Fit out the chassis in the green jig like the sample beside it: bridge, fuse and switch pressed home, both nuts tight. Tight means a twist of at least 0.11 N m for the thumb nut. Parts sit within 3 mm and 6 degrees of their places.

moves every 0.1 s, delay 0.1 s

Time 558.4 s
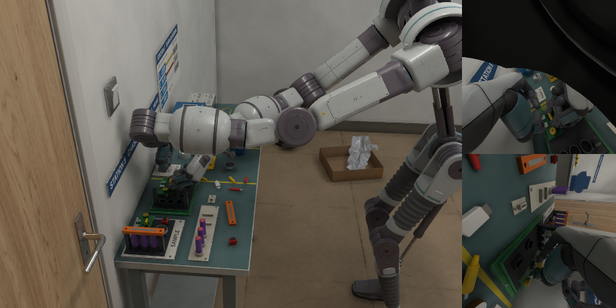C532 R450739594416553514492513401003t522543653i524577654m509556579e575700693 L445725593500600500490500400000t524455633i527429636m509446593e547670565

R500501501493500501500
R500501502490500501500
R500500502489500501500
R500500503490500501500
R500500503492500502500
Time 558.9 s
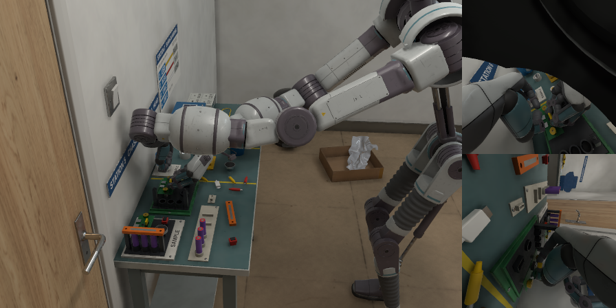C532 R450740595416554508491501400003t521543653i524577654m509556579e577703695 L445725593500600500490500400000t524455633i527429636m509446593e547670565

R500501502495500501500
hold
hold
R500501500
hold
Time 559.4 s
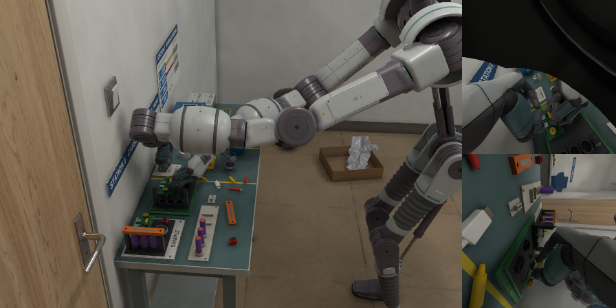C532 R450740595416553503491492401003t521543653i524577654m509556579e579704697 L445725593500600500490500400000t524455633i527429636m509446593e547670565

hold
R500500500499500500500 L501503501t500499500i500502500
L502507502t500495500i500505500
R500500500t502512497i501489497 L504513503i500505500
R500499500 L504515503499500501500t500496500
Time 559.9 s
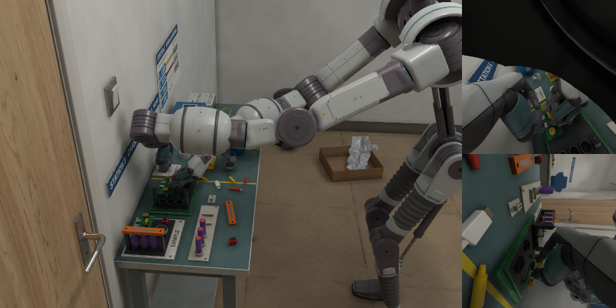C532 R450740595416553502491491401003t521543653i524577654m509556579e579704697 L445726593500600500490500400000t524454633i527430636m509446593e548671565

R501499500 L503517502t500500499i500502499
L502516501t501497498i501504497m500500498
Rt502510497 L502514501t501498499i501503498m500501496
R500501500 L501511501
L500508500m500500496
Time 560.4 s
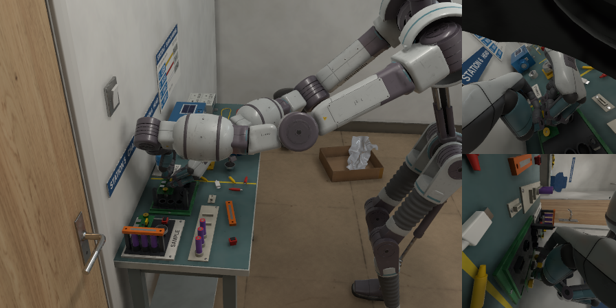C532 R450739595416553502491491401003t522543653i523577654m509556579e579705697 L447734594499600499490499400000t524451633i528434635m509446591e550675566

R500501499 L500505500m500500497
Lm500499497
R500502500
hold
hold
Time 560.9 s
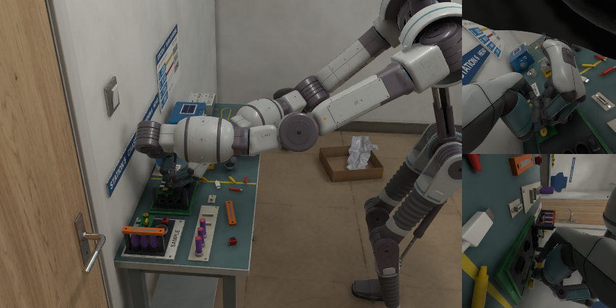C532 R450740595416553502491491401003t522543653i524577654m509556579e579705697 L447736594499600499490499400000t524451633i528434635m509446586e550675566

Lt500499499i500502499
hold
hold
R500500500 L499502500
L499503500
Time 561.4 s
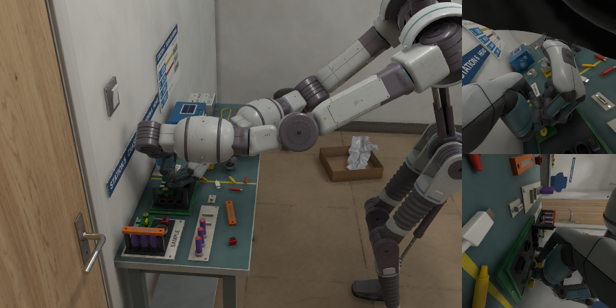C532 R450740595416553502492491401003t522543653i524577654m509556579e579705697 L447736594499600499491499400000t524451633i528434635m509445586e550675566

L499504500i500501499
L499504500
L500503500
L500503500
hold
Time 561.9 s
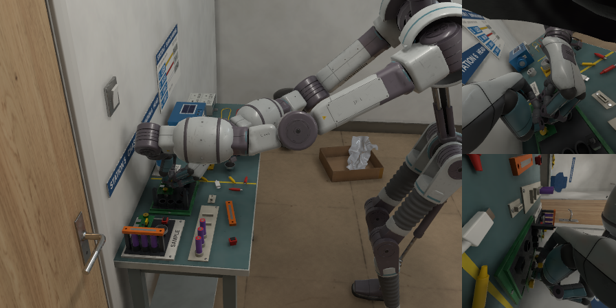C532 R450740595416553502491491401003t522543653i524577654m509556579e579705697 L447738594499600499490499400000t524451633i528434635m509445586e549674567

L500502500
Lt500498499i500503499
Lt501495498i501505498m500500499
Lt501493497i501507497m500500496
hold
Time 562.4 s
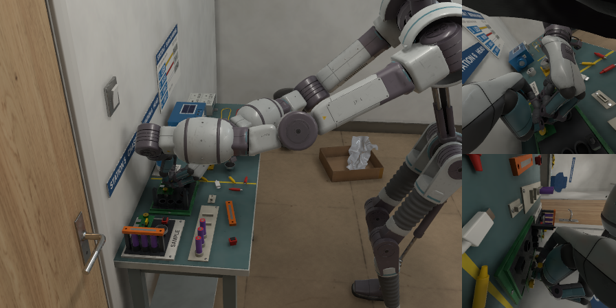C532 R450740595416553502491491401003t522543653i524577654m509556579e579705697 L447739594499600499491499400000t524451632i528435635m509445585e549675567

Lm500500496
Lm500499497
hold
R499500500 L499502500m500499498
L499503500
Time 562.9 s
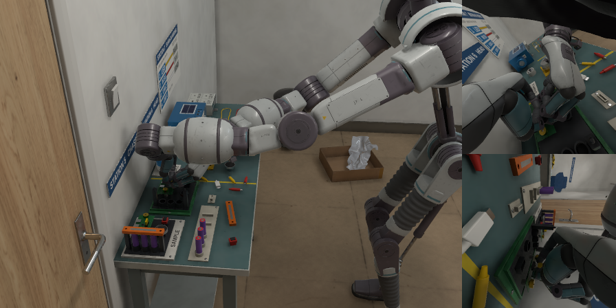C532 R450740595416553502491491401003t522543653i524577654m509556579e579705697 L447739594499600499491499400000t524451632i528435635m509444580e549675567

hold
L500504500
hold
hold
hold
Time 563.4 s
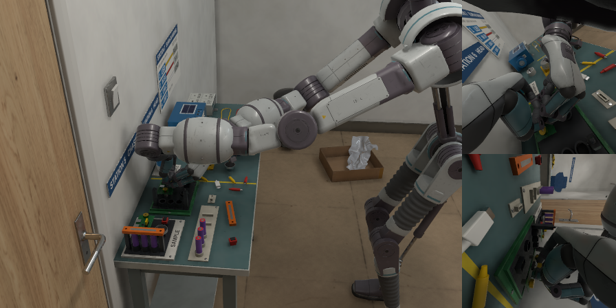C532 R450740595416553502491491401003t523543653i524577654m509556579e579705697 L446739594499600499491499400000t524451632i528435635m509444579e549674567

hold
L500504500
L501505500
hold
L500506499
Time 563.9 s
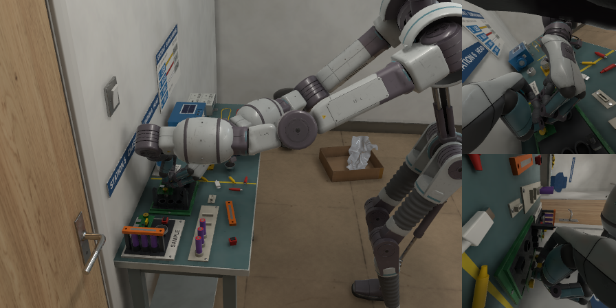C532 R450740595416553502492491401003t523543653i524577654m509556579e579705697 L447739594499600499491499400000t524450632i528436634m509444579e549674567

L500507499
hold
Rt500511497i502490497 L501508500
R499500500
hold
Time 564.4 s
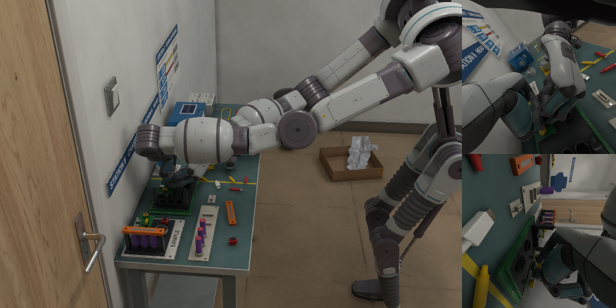C532 R450740595416553502491491401003t523543653i524577654m509556579e579705697 L446739594499600499491499400000t524450632i528436634m509444579e549674568

hold
hold
L500508499
L500509499
L501510499
